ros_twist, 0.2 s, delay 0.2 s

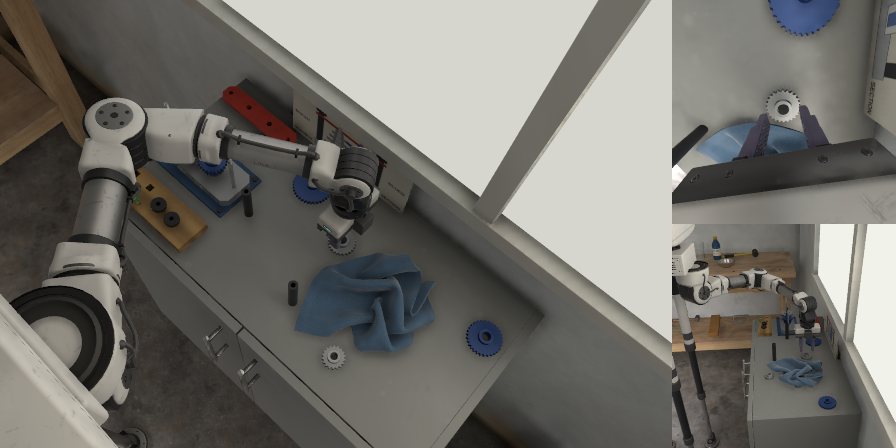R 711 -32 48, 1 0 -100, 100 2 1, 42. Base. Camera 292 -294 1081, 37 25 -90, 67 -73 7

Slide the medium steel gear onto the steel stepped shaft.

twist: {linear: {x: -0.005, y: 0.002, z: -0.062}, angular: {x: 0.00, y: 0.00, z: 0.00}}
gripper: {position: 0.042}
cmd_vel: {linear: {x: 0.000, y: 0.000}, angular: {z: 0.00}}
